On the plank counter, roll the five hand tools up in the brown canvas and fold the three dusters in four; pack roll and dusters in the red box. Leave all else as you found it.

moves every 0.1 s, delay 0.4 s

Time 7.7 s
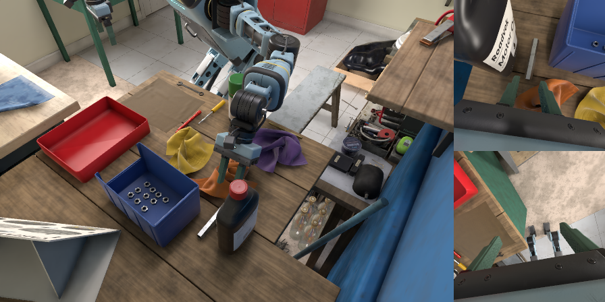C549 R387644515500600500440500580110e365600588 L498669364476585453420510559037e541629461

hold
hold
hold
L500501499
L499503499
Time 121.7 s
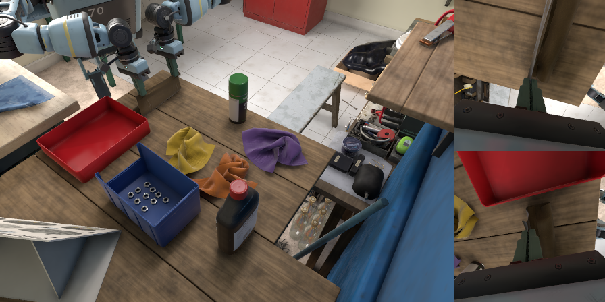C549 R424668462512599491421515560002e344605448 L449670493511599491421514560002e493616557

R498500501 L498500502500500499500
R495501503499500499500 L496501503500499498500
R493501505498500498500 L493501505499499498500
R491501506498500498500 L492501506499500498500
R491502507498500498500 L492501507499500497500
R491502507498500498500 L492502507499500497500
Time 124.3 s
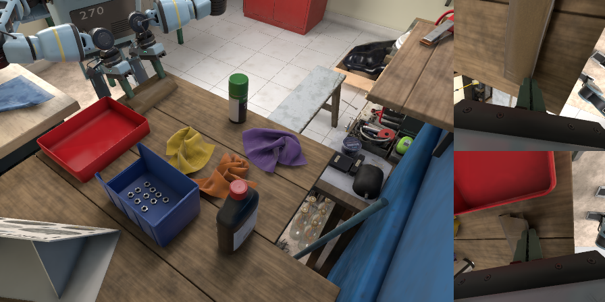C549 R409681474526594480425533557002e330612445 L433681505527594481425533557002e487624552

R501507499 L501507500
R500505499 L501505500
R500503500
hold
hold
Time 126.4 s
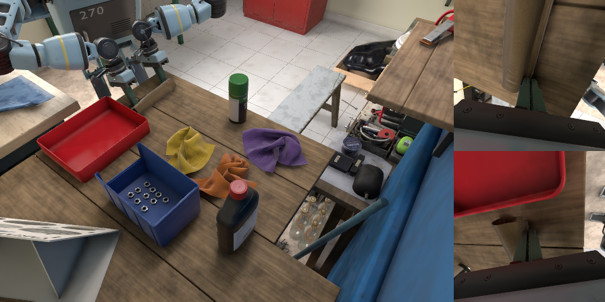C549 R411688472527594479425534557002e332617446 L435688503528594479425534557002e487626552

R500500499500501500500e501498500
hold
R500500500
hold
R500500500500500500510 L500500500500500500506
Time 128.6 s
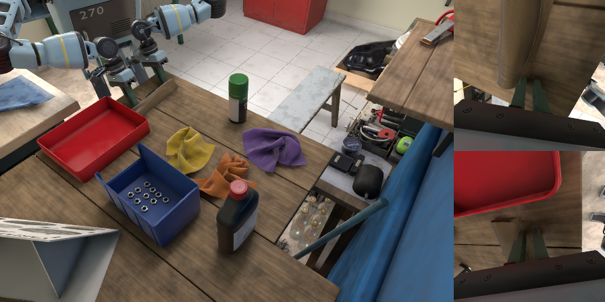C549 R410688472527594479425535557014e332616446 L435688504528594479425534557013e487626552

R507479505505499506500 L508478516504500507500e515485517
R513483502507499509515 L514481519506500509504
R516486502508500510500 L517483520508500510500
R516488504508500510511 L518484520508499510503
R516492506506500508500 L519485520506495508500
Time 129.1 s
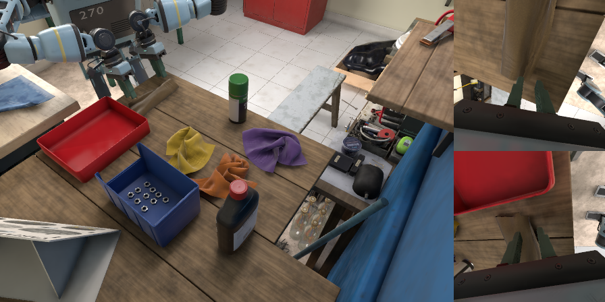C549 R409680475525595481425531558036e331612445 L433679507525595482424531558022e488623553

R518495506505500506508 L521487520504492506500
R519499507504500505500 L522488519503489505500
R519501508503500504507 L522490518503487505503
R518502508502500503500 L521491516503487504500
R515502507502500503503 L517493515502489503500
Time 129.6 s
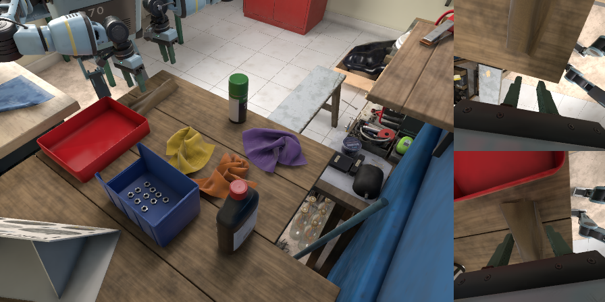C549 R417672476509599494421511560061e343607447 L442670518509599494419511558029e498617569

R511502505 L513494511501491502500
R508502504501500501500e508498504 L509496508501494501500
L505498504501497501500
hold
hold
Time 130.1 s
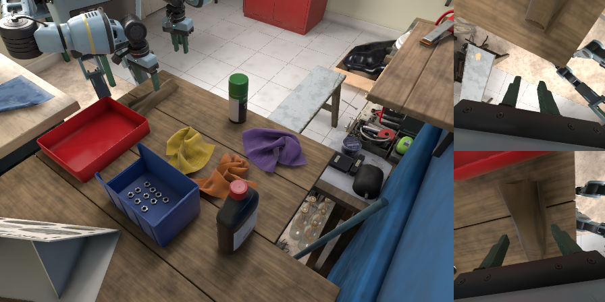C549 R426673480501600500420501561079e355608452 L453664527501600499408501539032e503614585

hold
L501505498497502501507
L503511495494505503516
L504516493491507505500
L504520492490509506512e501507523
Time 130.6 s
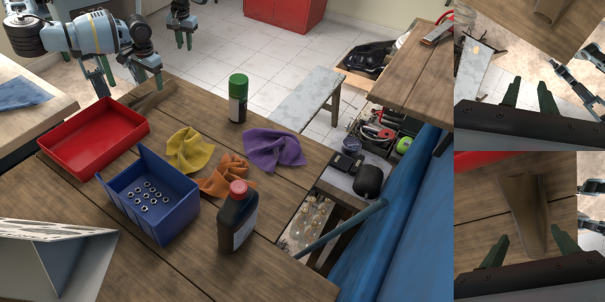C549 R428673481500600500420500561079e357608453 L456663529500600500406500534032e504614589

L504521492489509506500
R500500500 L504520491489509507510
L504521491489509507500
L505521491488509507509
L504520492488510507500
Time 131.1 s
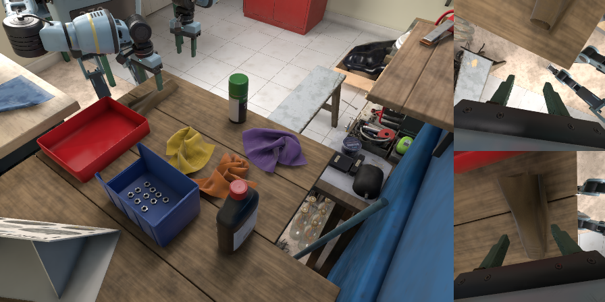C549 R428673481500600500420500561079e357608453 L457670526493599489410498543058e504617596

L504519492489509506507
L504518493490508506500
L503515494491507505504
L503511495493505504500
L502508497495503503500
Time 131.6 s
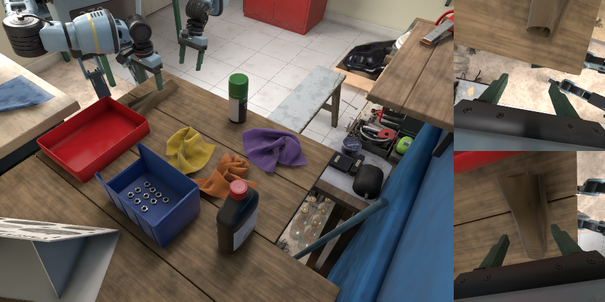C549 R428673481500600500420500561079e357608453 L459681522477593472419497559078e503622607

hold
L500501500499501500500
hold
hold
L500496500500500501500
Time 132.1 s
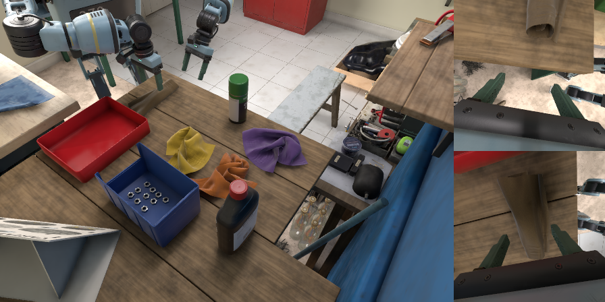C549 R428673481500600500420500561079e357608453 L461688519465586462426500568089e502625612

L499493500499500502500
L499491500
L499491500499500502500
L500490499499500502500
L500492499498500502500
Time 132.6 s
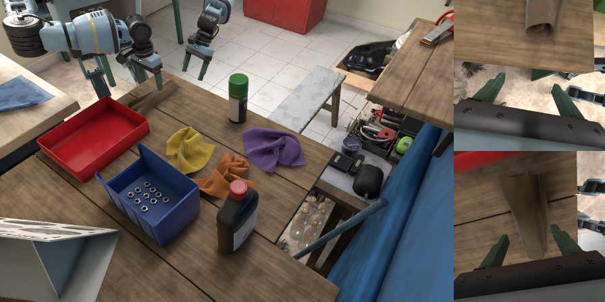C549 R428673481500600500420500561079e357608453 L461688519464585461427500568089e502625612

L500495500
hold
hold
hold
R495500497500500500490 L498495500503498497491
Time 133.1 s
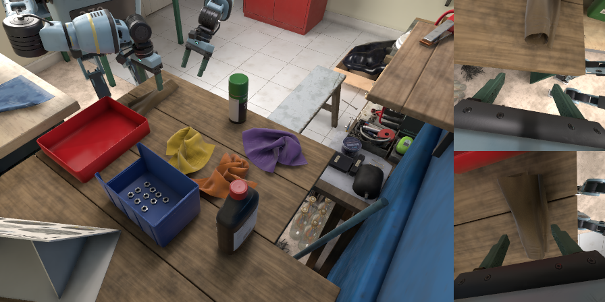C549 R428673481500600500420500561079e357608453 L461683518461583459427500568089e502623614

R489500494500500500475 L496490500506496495476
R483500491 L494485499509495493500
R480500490500500500483 L493483498511495491480
R479501489 L489484496511495490500e504492465
R480502489500500501492 L485488495512496490486
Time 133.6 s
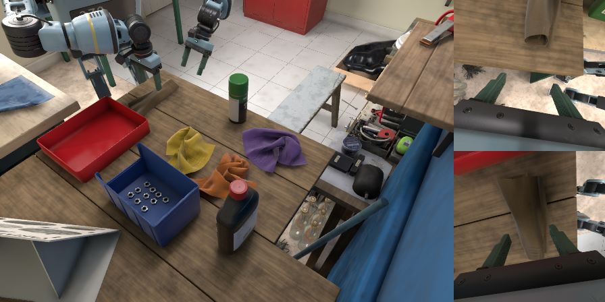C549 R427673480500600500420500561065e356608453 L460681518464585461426500567078e502623614

R481502491 L480494491512498491500
R483502492500500500493 L475499487511499492488
R484503492 L473502486511500492500
R484503493500500500495 L473503485511500492493
R487506495 L473506484510500493500
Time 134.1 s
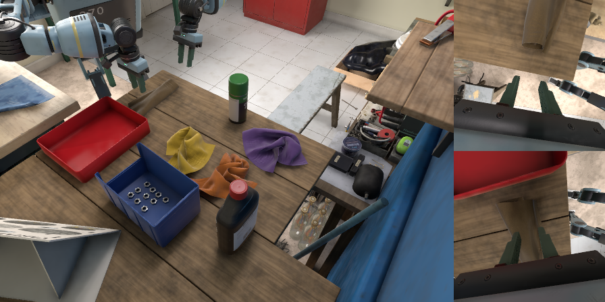C549 R417673475500600500420500561033e346608449 L454674517482596477420500560037e504620599

R490509497 L475509484508500494500
R494511499 L479511484505500496500
R497511500 L483511485503500497500
R499509501 L487509489
R499507500 L491507493501500499500
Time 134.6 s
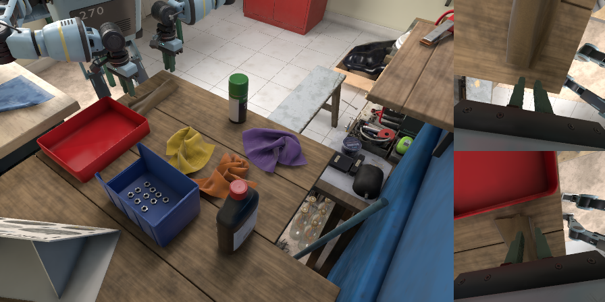C549 R409676472500600500420500561021e337608446 L440676509496600495420499560018e498621569

R500504500 L496504496
hold
hold
hold
R500503501 L500503500e500498500
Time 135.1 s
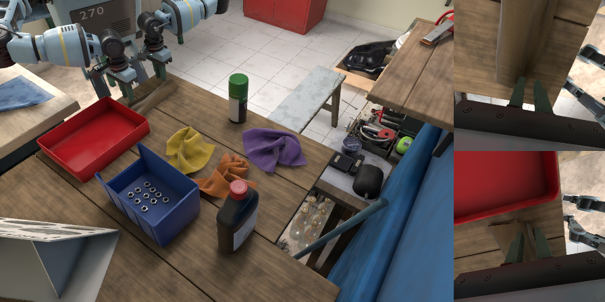C549 R407681472500600500420500561021e336611446 L433681503500600500420500560018e490624555

R500507500 L500507500500501500500
R500510500 L500510500
R500512500 L500512501
R500511500499500500500 L500511500500500501500
R500510500 L500510500
R500508500 L500507500
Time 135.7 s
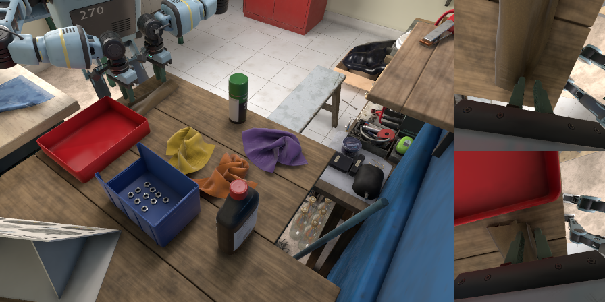C549 R407683472500600500420500561021e336612446 L433683502500600500420500560018e489624555

R500505500 L500505500
R500502500
R500501500
hold
hold
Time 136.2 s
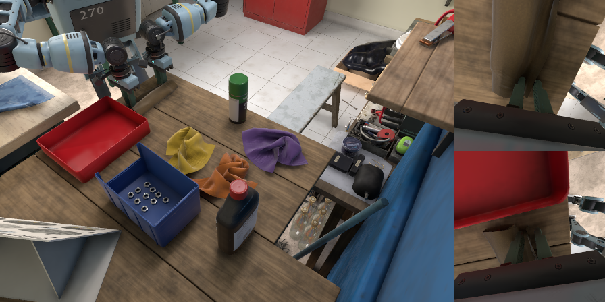C549 R407688472500600500420500561021e337615446 L433688503500600500420500561018e489627556

R500500500500500500497
R500501500 L500501500
R500502500 L500502500
R500503500 L500503500
R500503500 L500503500
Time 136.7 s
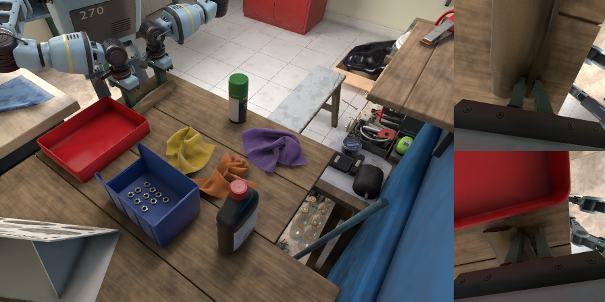C549 R407688472500600499420500561020e337615447 L433688503500600500420500561018e489627556

R500503500
R500503500500500500495 L500502500500501500496
R500503500
L500502500500500500500
hold
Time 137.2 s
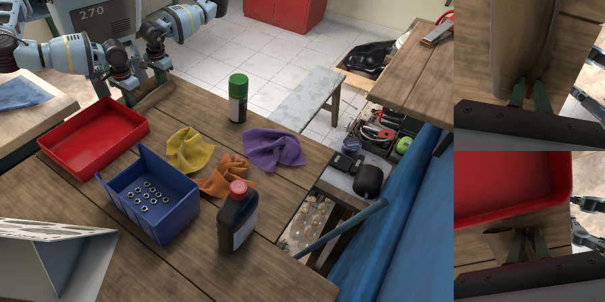C549 R407689472500600499420500560018e337616447 L432689503500600500420500561018e489627556

R499503500501500501496 L500503500500500500496
hold
L500502500501500500497
hold
R499503501500500501497
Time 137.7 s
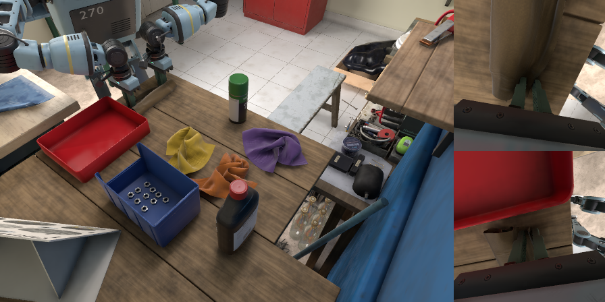C549 R407689472501600499420501560009e337616447 L433689502500600500421500561010e489627556

hold
hold
R499502500
hold
R499503500
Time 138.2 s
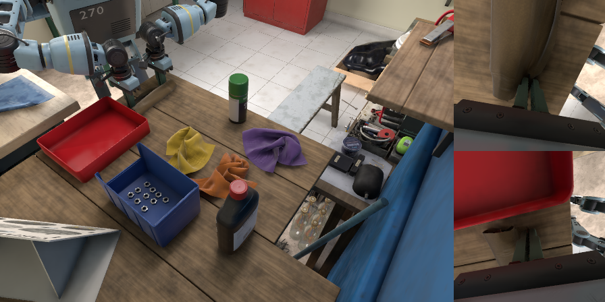C549 R407689472500600499420500560004e337616447 L433689502500600500421500561007e488627555

hold
hold
L500503501
hold
hold
L500502500
hold
hold
L500503501
hold
hold
L500502500
hold
L500503500
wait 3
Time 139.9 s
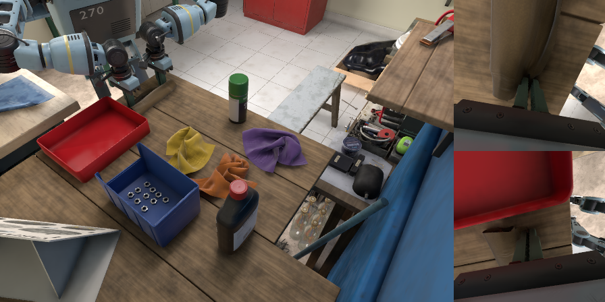C549 R407689472500600499420500560003e337616447 L433689502500600500421500561007e488627555

L500502501
hold
hold
L500503500
hold
hold
hold
L500502500
hold
hold
hold
L500503500
hold
hold
L500502500
hold
hold
hold
L500503500
hold
hold
L500502500
hold
hold
hold
L500503500
hold
hold
L500502500
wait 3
L500503500
hold
hold
R499500501501500500500 L499499501500500501500
R498496501 L499495502
R498490501501500500495 L499491502
R498486501 L498487502500499500500
R500485500 L499486500
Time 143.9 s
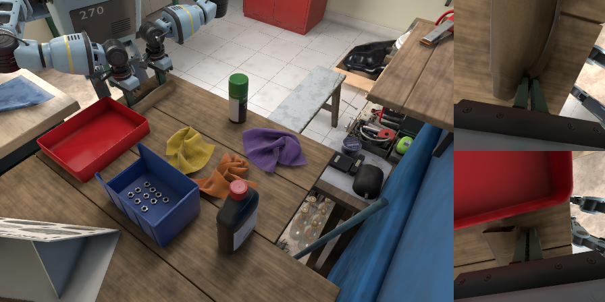C549 R407689472500600499420500560003e337616447 L432689502500600500421500561007e488627555

R502485499 L501486499
R504485498 L503486498
R504486498 L503486498
R504486497 L504487497
R505487496 L505488496
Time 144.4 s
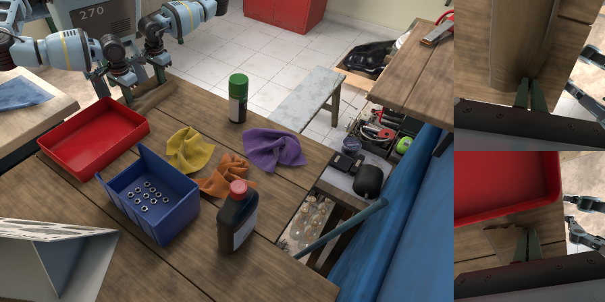C549 R407684472500600501420500560001e336613446 L432684503499600500420500560007e489625555

R507488495 L506489496
R508489494 L507490495
R509489493 L508490494
R509490493 L508490494
R509491493 L508491494
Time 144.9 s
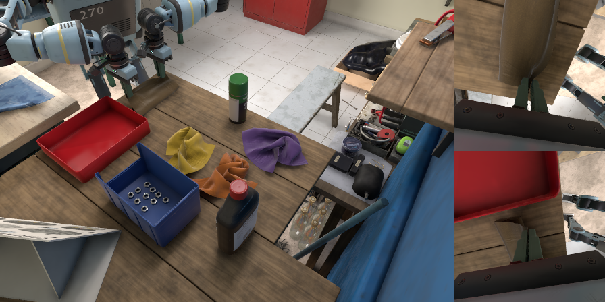C549 R409676471500600501420500560001e337610446 L434676502499600500420500560007e490622555

R509491493 L509492494
R510492492 L510493493
R511493492 L510494492
R512495492 L510495492
R512496492 L511496492
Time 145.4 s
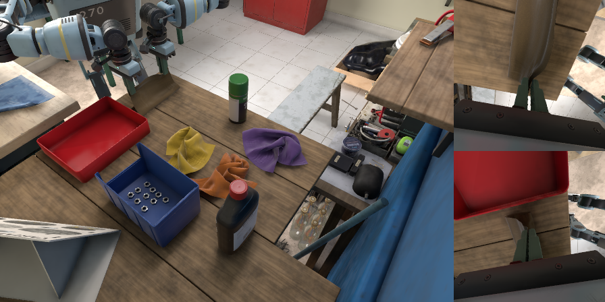C549 R413671467500600501420499560001e340607447 L438671499499600500420500560007e491619555

R510497492 L510496493
R508497493 L508497494
R506498495 L506498495
R505499497 L505499496
R503499498 Le501496500
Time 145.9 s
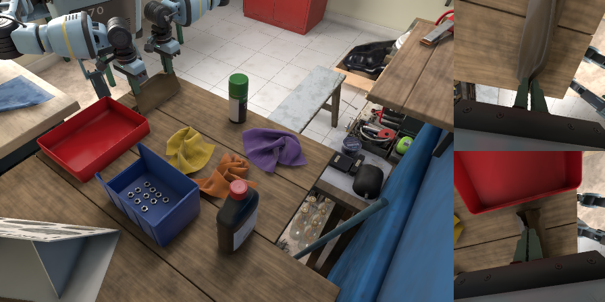C549 R419667463500600501420499560001e344606448 L443668495500600500420499560007e491617555

hold
hold
hold
hold
R504501497 L504501497
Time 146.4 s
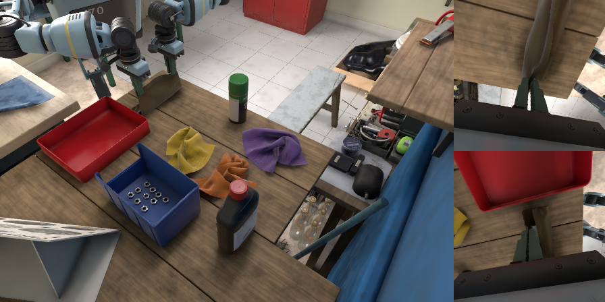C549 R423666460500600501420499560001e347605449 L446667492499600500420499560007e491615555

R508502494 L508502494
R512503491 L512502491
R515503489 L515503489
R516504489499500499500 L516504489
R515506489 L515506489
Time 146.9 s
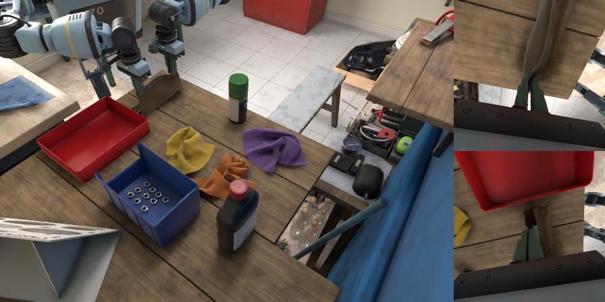C549 R424666459500600501420500560001e347605449 L447667491500600500420500560007e491615555

R514508489 L514508490
R514510490 L513510490
R513512490 L512511491
R512513491 L512512491
R512513491 L511513491
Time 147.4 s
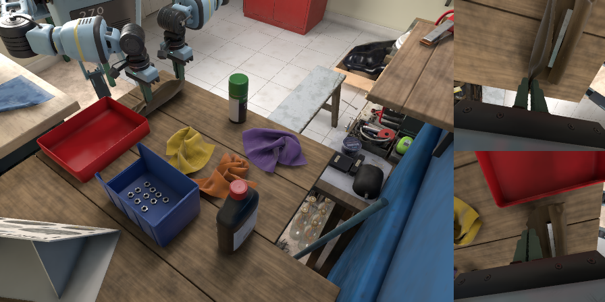C549 R431669454500600500420500561001e354607451 L455669486499600500420499560007e491616555

R511514491 L511513491
R510515492 L510514492
R510516493 L509515494
R509516494500500500500 L508516494
R508517494 L508515494
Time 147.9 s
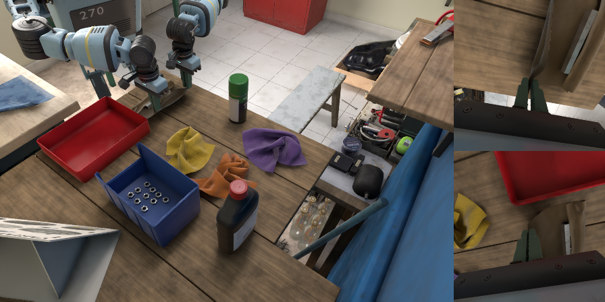C549 R438675449500600500420500560001e361611455 L462676481500600500420499560007e490618553

R507516495 L506515495e497503498
R506513496 L505514496
R503510497 L503510497
R502508498 L502507499
L501503499
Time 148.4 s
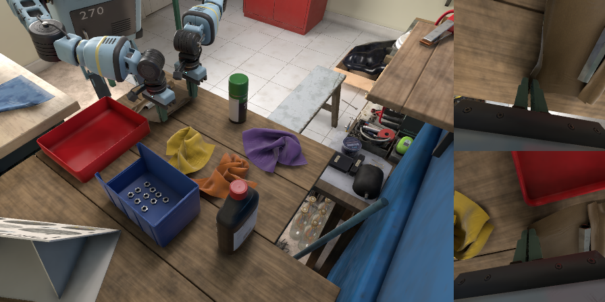C549 R443684445500600500420500560001e368616460 L466684477500600500420499560007e488622552

hold
R500500500
L500500500
R500500500500500500511 L500500500500500500511
hold
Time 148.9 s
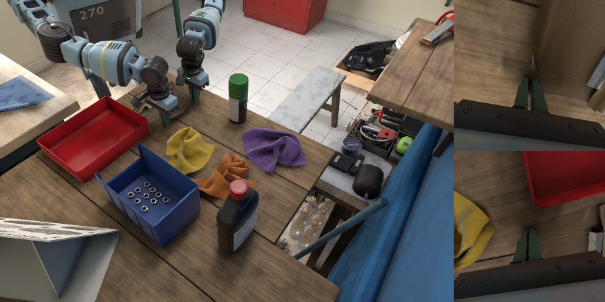C549 R444688444500600500420500560001e371618463 L468688476500600500420500560007e486623551

hold
hold
hold
hold
hold
hold
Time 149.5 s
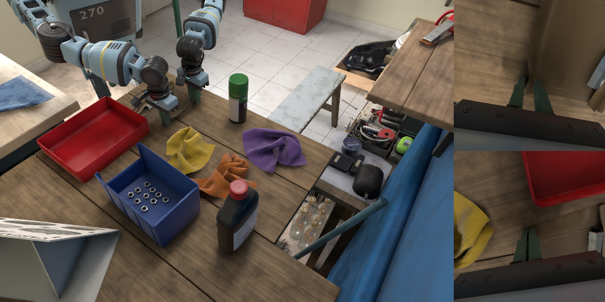C549 R444688444500600500420500560003e371618463 L468688476500600500420500560018e486624551

R500492500 L500492500
R498484502500500500505 L498484502
R492479506 L493479506499501499500
R486480510500500500504 L488480511500501499505
R480485514 L482486516
R476491517501500500504 L478492519500500500503
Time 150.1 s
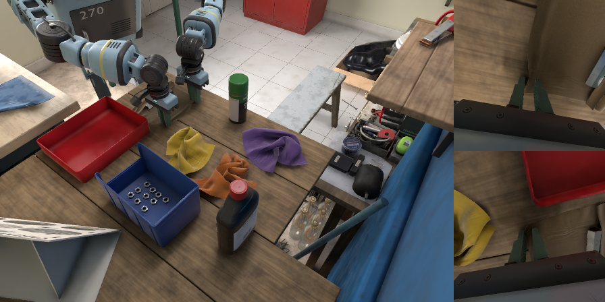C549 R444686444500600500420500560012e371618463 L467686476500600500420500560018e487623551

R473494518e473492484 L476494520e506497508
R474495518500500501503 L476495520501500501503
R474497519 L475497520
R475500519 L476500520
R477500517 L478500518500500500500
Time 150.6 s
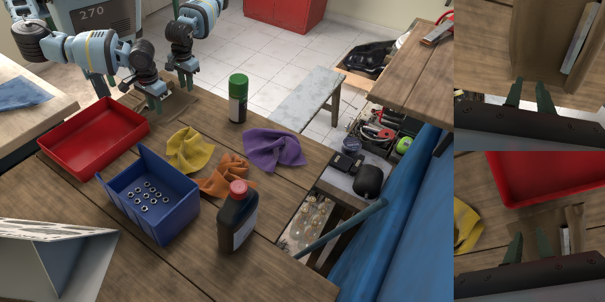C549 R435678451501600500420501560025e359613455 L459678484501600499421501561026e490620555

R480502514 L480502515
R486502511 L485503511
R490502508 L489502508
hold
L498500502
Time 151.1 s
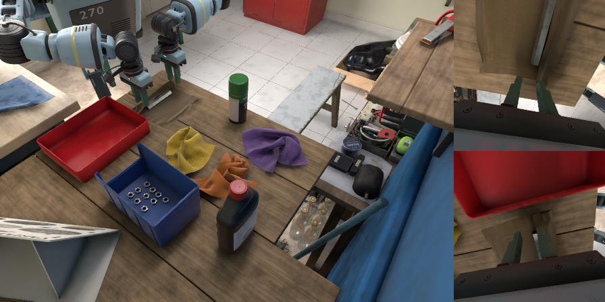C549 R422677461500600499420500560028e347610449 L446677494500600500421500561029e491620557

R500500500 L500500500
hold
hold
hold
R500503499 L502502500500500500497
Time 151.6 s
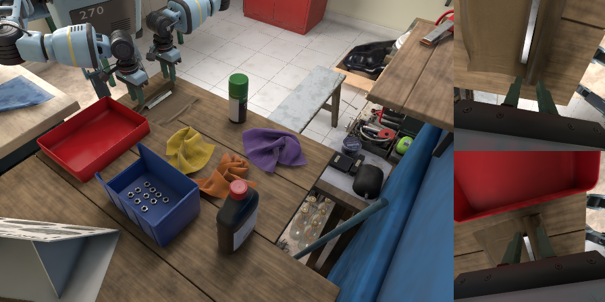C549 R418677463500600500420500560028e344610448 L442677497500600500421500561029e491622557

R500505498500500500495 L504503500500500500491
R499508497 L505505501
R499509496 L505506501500499500500
R499510497 L504508501
R500510499500500499500 L502509500
R500511500 L501510500e500501500
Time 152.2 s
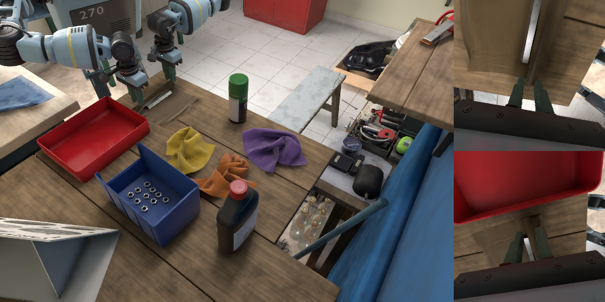C549 R418679463500600500420500560023e344611448 L443678497500600500421500561020e491622558

R499511500 L500509500
R500509499 L500508500
R500507499 L500507500
R500506500 L500506500
R500505500 L500504500
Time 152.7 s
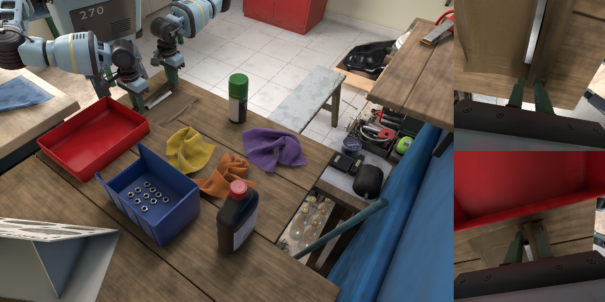C549 R417684462500600500420500560023e343614448 L445683497500600500420500560020e492623559

hold
hold
hold
L500502500
R500500500500500500497 L500503500500500500497
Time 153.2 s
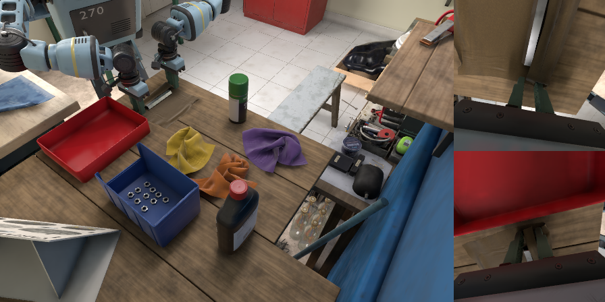C549 R417688462501600500420500560023e343616448 L445686497500600500420500560020e492625559

hold
hold
R500500500500500500497
hold
hold
R500500500500500500497 L500500500500500500497
